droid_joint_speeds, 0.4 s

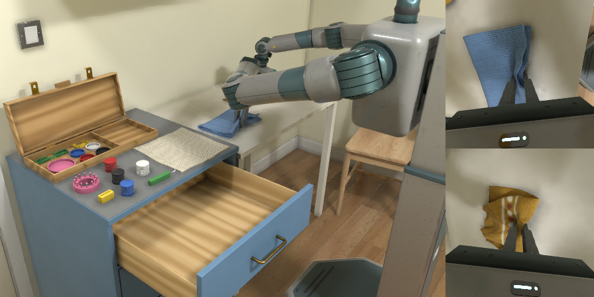R joints 78 33 -95 48 -94 63 -73, 820 -392 787, 21 0 -98, -98 1 -21, 14. L joints 68 -3 -80 63 57 -85 -23, 685 -107 779, 16 0 -99, -99 -5 -16, 19. Torso joints 694. Base. Camera -330 1280 1548, 55 -69 -46, -78 -63 1

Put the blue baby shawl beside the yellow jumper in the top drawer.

[0.00, 0.00, 0.00, 0.00, 0.00, 0.00, 0.00, 0.94, 0.00, 0.00, 0.01, -0.02, 0.01, 0.00, -0.02, 0.87, 0.000, 0.000, 0.000, 0.000]
